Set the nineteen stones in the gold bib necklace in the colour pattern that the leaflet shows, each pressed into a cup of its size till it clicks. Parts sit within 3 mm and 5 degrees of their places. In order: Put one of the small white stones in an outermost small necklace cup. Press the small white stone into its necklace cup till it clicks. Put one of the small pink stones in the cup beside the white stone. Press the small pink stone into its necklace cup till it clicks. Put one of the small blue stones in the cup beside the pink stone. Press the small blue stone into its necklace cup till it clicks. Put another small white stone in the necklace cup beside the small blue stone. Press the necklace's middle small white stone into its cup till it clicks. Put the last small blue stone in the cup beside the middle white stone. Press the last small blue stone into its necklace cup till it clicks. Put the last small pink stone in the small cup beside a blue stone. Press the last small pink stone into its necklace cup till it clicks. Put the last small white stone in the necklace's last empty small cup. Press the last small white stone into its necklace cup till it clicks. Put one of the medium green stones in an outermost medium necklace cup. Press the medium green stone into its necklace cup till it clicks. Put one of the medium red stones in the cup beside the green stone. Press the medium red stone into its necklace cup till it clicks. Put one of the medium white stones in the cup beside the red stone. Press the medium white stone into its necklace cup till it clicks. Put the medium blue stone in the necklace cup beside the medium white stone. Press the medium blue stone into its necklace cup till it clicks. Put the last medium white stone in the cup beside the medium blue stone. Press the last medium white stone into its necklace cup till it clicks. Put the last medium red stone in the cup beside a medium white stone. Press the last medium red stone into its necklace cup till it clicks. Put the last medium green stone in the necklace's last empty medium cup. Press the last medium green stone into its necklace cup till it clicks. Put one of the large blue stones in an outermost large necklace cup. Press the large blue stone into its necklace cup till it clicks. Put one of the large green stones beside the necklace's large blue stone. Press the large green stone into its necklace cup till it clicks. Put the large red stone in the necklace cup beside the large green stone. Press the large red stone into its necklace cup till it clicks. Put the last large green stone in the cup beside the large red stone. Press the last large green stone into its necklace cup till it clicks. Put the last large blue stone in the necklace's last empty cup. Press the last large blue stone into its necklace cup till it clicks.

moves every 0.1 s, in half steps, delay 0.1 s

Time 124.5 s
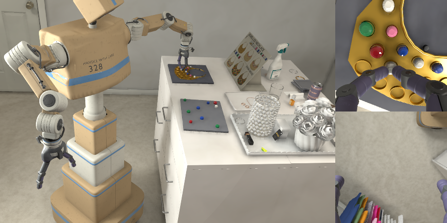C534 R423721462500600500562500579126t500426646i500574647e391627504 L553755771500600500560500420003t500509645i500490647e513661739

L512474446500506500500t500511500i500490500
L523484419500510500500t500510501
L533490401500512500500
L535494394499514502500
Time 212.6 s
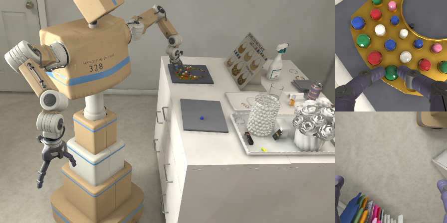C534 R423721462500600500562500579126t500426646i500574647e391627504 L547755752528584547586500449012t500515645i500486646e500655746

L497514501t500497499i500504499
L497516501i500503499
L497516501500500500500t500499500i500501500
Lt500498500i500502500
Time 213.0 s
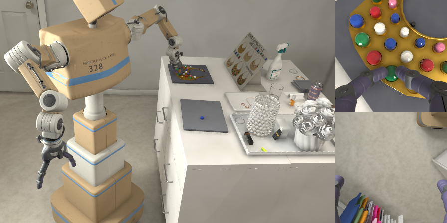C534 R423721461500600500562500579126t500426646i500574647e391627504 L547757752528583548586500449010t500514645i500487645e502656746

Li500503500
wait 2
L497490501t500499500i500502500
L499470497t500501500i500501500e484498509
L507466476496506502500t500502500i500497500
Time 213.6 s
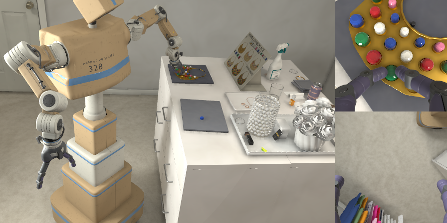C534 R423721462500600500562500579126t500426646i500574647e391627504 L547754752528584547586500449009t500513645i500488645e500656747

L513474448495512504500t500508500i500492500
L520484424493518507500t500508501i500491501
L527490407490524508500i500493501
L529494396489526509500i500496501
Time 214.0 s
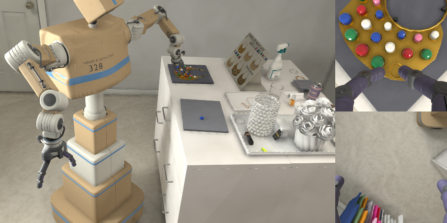C534 R423721461500600500562500579126t500426646i500574647e391626503 L551751736530587538579500439025t500522646i500480646e505657744

L526496397489528509500
L527498400489528509500i500498501
L526498397491528510500
L527496395491530510500i500499500
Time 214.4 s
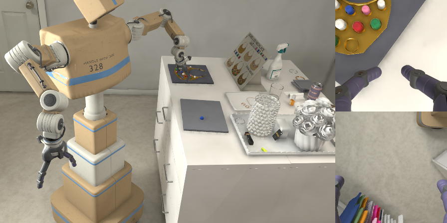C534 R423721462500600500562500579126t500426646i500574647e391626503 L558751714530592526565500424028t500522646i500478647e516659737

L527496395491530510500
L525496399492530512500
L523496397492530512500
L523496395494530513500e555506436
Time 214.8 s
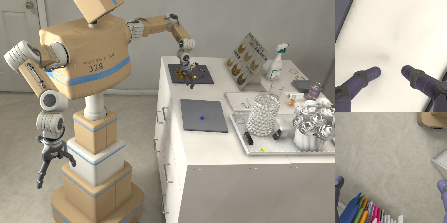C534 R423721461500600500562500579126t500426646i500574647e391626503 L563751695527595515549500413028t500522646i500478646e527663727

L524496396494528513500
L524496396494528513500
L520498395494528513500
L520498395497528512500e541494410
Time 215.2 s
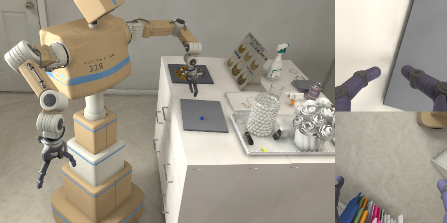C534 R423721461500600500562500579126t500426646i500574647e391626504 L568751672519598506529500404028t500522646i500478646e537664711

L521496394497526512500
L520494395497524512500e532490391
L518496394497522512500e524488386
L518500391498522513500e511488372
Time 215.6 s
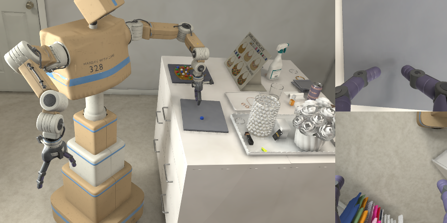C534 R423721461500600500562500579126t500426646i500574647e391626504 L573751649510599501511500401028t500522646i500478646e544661689

L516502397498520513500e503496367
L514504411498516511500e492504376
L512510436500512507500
L506506466
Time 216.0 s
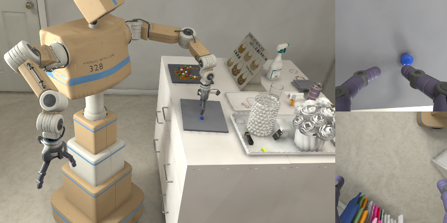C534 R423721461500600500562500579126t500426646i500574647e391626504 L576752628500600500497500400028t500522646i500478646e543662663

hold
hold
L498498506498500499500
hold
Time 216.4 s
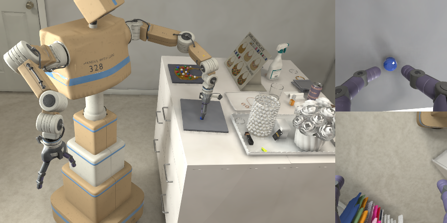C534 R423721461500600500562500579126t500426646i500574647e390626504 L577753625500600500495500400028t500522646i500478646e542662661

L498500503
L498510503
L497520505
L497522505
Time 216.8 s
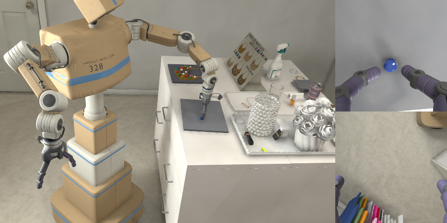C534 R423721461500600500562500579126t500426646i500574647e391626504 L577755625500600500495500400028t500522646i500478646e542664661

L497520505
hold
hold
Lt500501500
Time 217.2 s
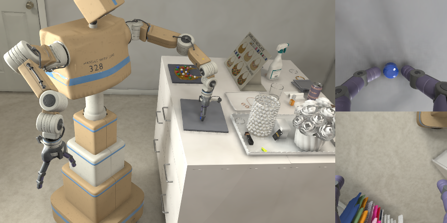C534 R423721461500600500562500579126t500426646i500574647e391626504 L577758625500600500495500400028t500522646i500478646e542665660

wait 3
L497500505
L496500507
hold
Li500499501
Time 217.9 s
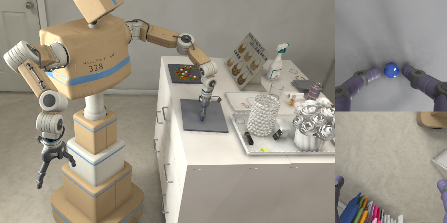C534 R423721461500600500562500579126t500426646i500574647e391626504 L577758625500600500495500400028t500523646i500478646e542665661

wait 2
Lt500495500i500504500
Li500505500
Lt500495500
Lt500495500i500505500
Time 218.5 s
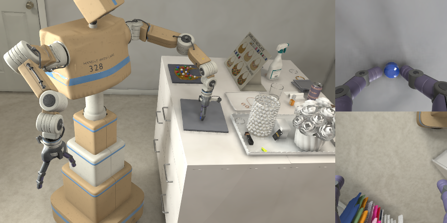C534 R423721461500600500562500579126t500426646i500574647e391626504 L577758625500600500495500400021t500519646i500482647e542665661

Lt500498499i500502499
hold
L496492507t500498499i500503499
L496474509
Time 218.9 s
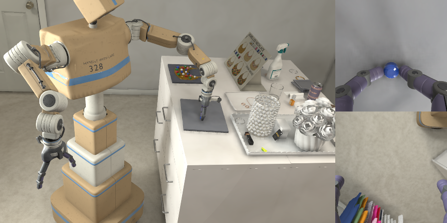C534 R423721461500600500562500579126t500426646i500574647e391626504 L577757626500600500495500400019t500518646i500482646e542665661

L493462522500498500500
L488464543500492500500
L485474569500484500500
L481482593500478500500e506482595
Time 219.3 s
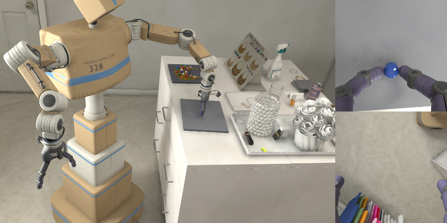C534 R423721461500600500562500579126t500426646i500574647e391626504 L575751634501600500501500400019t500518646i500482646e545660673

L477490610499472502500e501482607
L474496610501470503500
L475498609501470503500
L477498610502468501500
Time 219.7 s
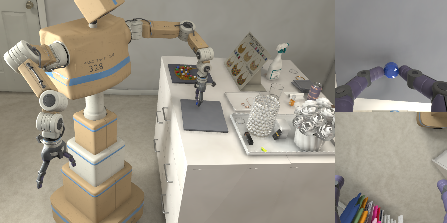C534 R423721461500600500562500579126t500426646i500574647e391626504 L570750659500600500525500403019t500518646i500482646e543658697

L476498607500468500500
L476498607500466500500
L476498611500464500500
L475496609501464503500
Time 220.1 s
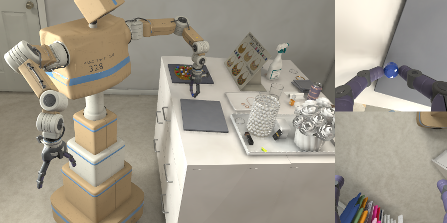C534 R423721462500600500562500579126t500426646i500574647e391626503 L565750682501600500549499413019t500518646i500482646e534659717

L475496609501464503500
L476498607500462500500
L476498607501462498500
L475498609502462501500
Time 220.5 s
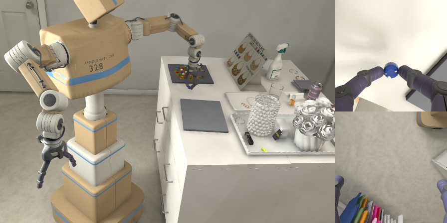C534 R423721462500600500562500579126t500426646i500574647e391626503 L560750705500600500571500429019t500518646i500482646e522660732

L475498609502464501500
L476498607500464500500
L475498609500464500500
Re504500501 L476500604501466498500e459488525
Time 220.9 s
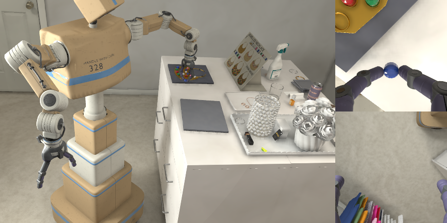C534 R423721462500600500562500579126t500426646i500574647e391626503 L556750725500600499585500448019t500518646i500482646e509661742

L478502596503470499500e472482520
L482504584503474499500
L487510559501484498500
L490520537
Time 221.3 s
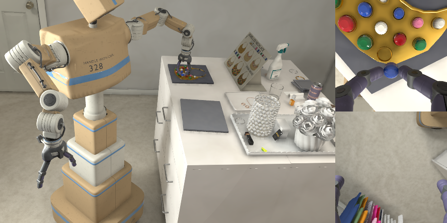C534 R423721462500600500562500579126t500426646i500574647e391626504 L552753744500600500594500465019t500518646i500482646e504658745

L492520519
L496508507
hold
hold
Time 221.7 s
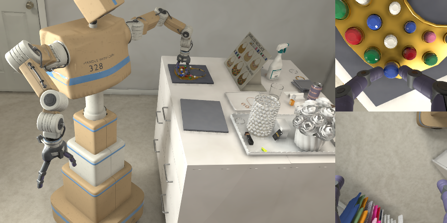C534 R423721462500600500562500579126t500426646i500574647e391626504 L551755745500600500594500465019t500518646i500482646e504659745

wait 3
L499496497
L501496496
hold
hold
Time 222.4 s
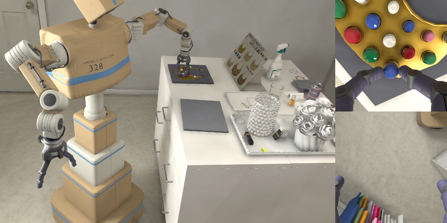C534 R423721462500600500562500579126t500426646i500574647e391626504 L552755745500600500594500465019t500518646i500482646e504659744

hold
L496504499
L496508499
L497508498
L497506498
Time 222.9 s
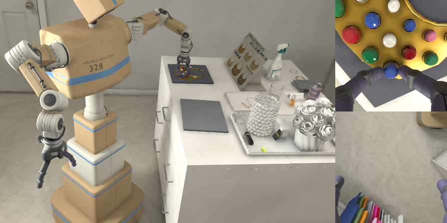C534 R423721462500600500562500579126t500426646i500574647e391626504 L552757744500600500594500465019t500518646i500482646e505659744

hold
L497500501
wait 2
L497496501
L497494501t500499500i500501500
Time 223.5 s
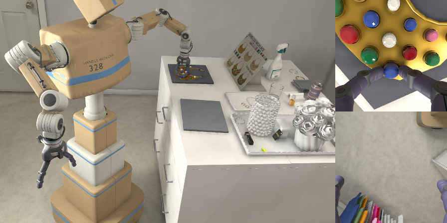C534 R423721462500600500562500579126t500426646i500574647e391626504 L551757744500600500594500465019t500518646i500482646e505659744

L497482501t500501500i500499500
L497474501t500503500i500497500
L497478501
hold
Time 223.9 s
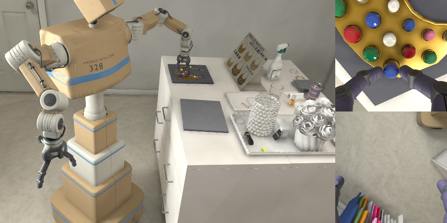C534 R423721462500600500562500579126t500426646i500574647e391626504 L552754744501600500594500465023t500520646i500481647e504658745

hold
hold
L498498499t500495500i500505500
L498500499
Lt500495500
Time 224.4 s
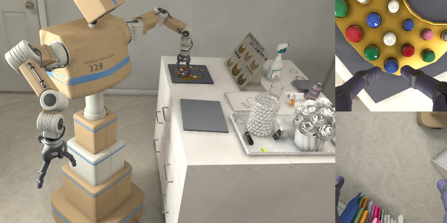C534 R423721462500600500562500579126t500426646i500574647e391626504 L552754744500600500594500465019t500518646i500482647e504658745

L497502501t500498500
L497508501t500497499i500505498
L497512501t500498500i500503500
L500514500t500497499i500504499
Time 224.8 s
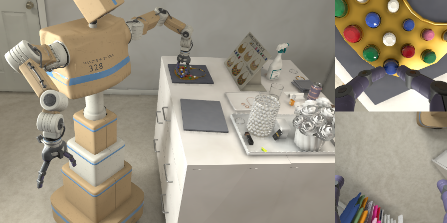C534 R423721462500600500562500579126t500426646i500574647e391626504 L552756744500600500594500465013t500515646i500486646e505659744

L498514499
L497514501
L499512502
hold
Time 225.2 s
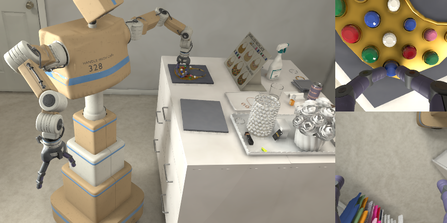C534 R423721461500600500562500579126t500426646i500574647e392626504 L551757744501600500594500465012t500514645i500486645e505659744

hold
L499484502t500499500i500502500
L499460502t500501500i500501500
L496444502509508497500t500505500i500496500
L490440501520516492500t500518501i500482501
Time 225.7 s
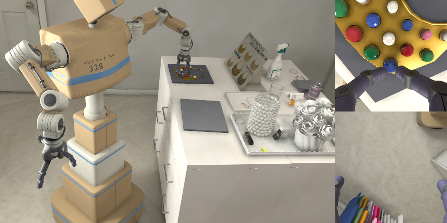C534 R423721462500600500562500579126t500426646i500574647e391626504 L552749745502600505592500461015t500517645i500485645e502657745

L486438503527522489500t500528501i500470501e468466512
L486438507528522487500t500527501i500472501e470456509
L486440507526522486500t500517500i500481500e467448506
L484442509524522485500i500491500e462450506
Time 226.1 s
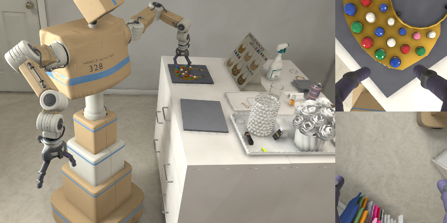C534 R423721462500600500562500579126t500426646i500574647e391626504 L549736746514596523585500447072t500545646i500457647e495648748

L483444510523522484500i500496500e458458505
L483446510521522483500
L483450510520520485500
L483452510519518486500
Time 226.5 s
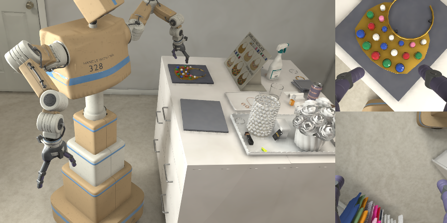C534 R423721462500600500562500579126t500426646i500574647e391626504 L547726749528590533576500435075t500546646i500455647e485641749

L483458510514516486500
L486464510513514487500
L490478508507508493500
hold
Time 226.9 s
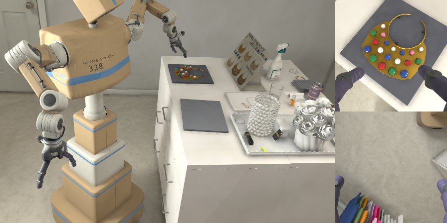C534 R423721461500600500562500579126t500426646i500574647e391626504 L544719750539584538570500428075t500546646i500454647e476638749

hold
L499500502500500500500
L497498501
hold
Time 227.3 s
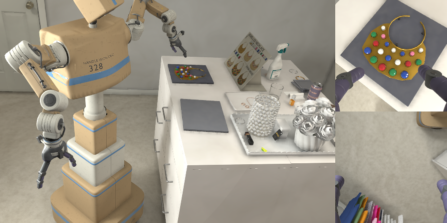C534 R423721462500600500562500579126t500426646i500574647e392626504 L545719750539584538570500428075t500546646i500454647e476638749

hold
hold
hold
hold
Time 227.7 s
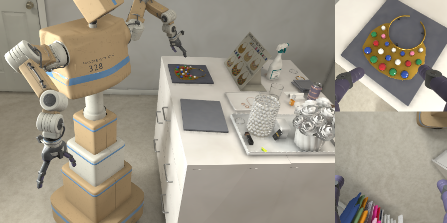C534 R423721462500600500562500579126t500426646i500574647e392626504 L544719750539584538570500428075t500546646i500454647e476638749

hold
hold
hold
hold
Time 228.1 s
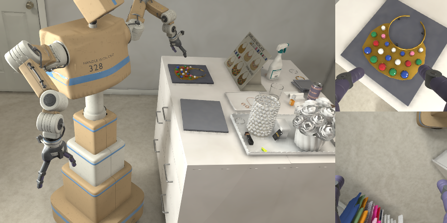C534 R423721462500600500562500579126t500426646i500574647e392626504 L544719750539584538570500428075t500546646i500454647e476638749

done
